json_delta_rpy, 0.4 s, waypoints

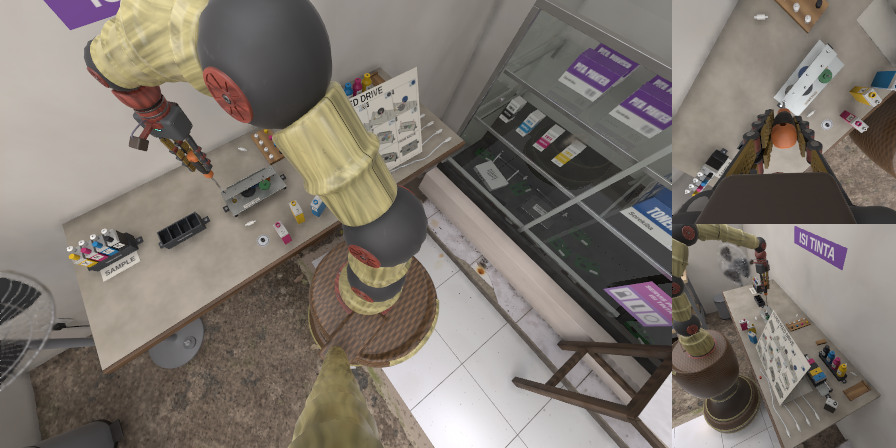R 581 86 1089, 0 0 -100, -87 -50 0, 31. Base. Camera 8 132 1653, 28 -28 -92, -73 -69 -1

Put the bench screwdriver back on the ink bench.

{"arm": {"position": {"x": 0.0, "y": 0.0, "z": 4.0}, "rotation": {"roll": 0.0, "pitch": 0.0, "yaw": 2.1}, "grip": 0.17}, "base": {"forward": 1.0, "left": 0.7, "turn_left": 0.0}}
